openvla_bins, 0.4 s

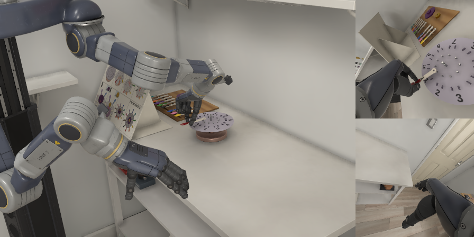R -47 155 861, 15 86 49, 99 -16 -2, 96, tips 15 -12 123, 21 106 124, 4 106 125, -13 107 122, -28 104 102. L 43 9 1467, -8 95 31, 56 30 -77, 0, tips 15 -37 124, 16 -58 125, 7 -44 67, -10 -41 60, -21 -39 55. Base. Camera 1496, -7 -91 -41

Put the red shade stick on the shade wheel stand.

128 128 128 128 128 128 255 128 128 128 128 128 128 128 128 128 128 128 128 128 128 128 129 131 128 127 122 130 0 128 128 128 128 128 128 128 128 128 128 128 128 128 128 128 128 128 128
